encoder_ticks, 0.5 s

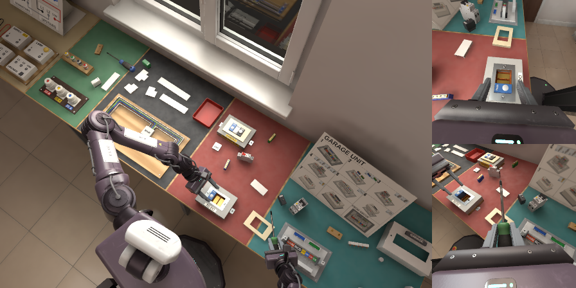R joints 63 87 -90 130 -26 -3 -114, 417 -178 168, 41 58 -71, 82 -58 0, 26. L joints 78 73 -120 119 -19 7 -131, 374 142 83, 17 -68 -71, -97 -25 0, 58. Torso joints 807. Base. Camera 146 -132 1508, 26 28 -92, 75 -66 1
2763,3036,1021,3524,1753,2017,755,26,2931,2882,682,3399,1835,2126,554,58,807,0,0,2048

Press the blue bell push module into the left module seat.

2763,3035,1021,3523,1753,2017,754,0,3001,3010,757,3504,1761,2058,712,58,807,0,0,2048
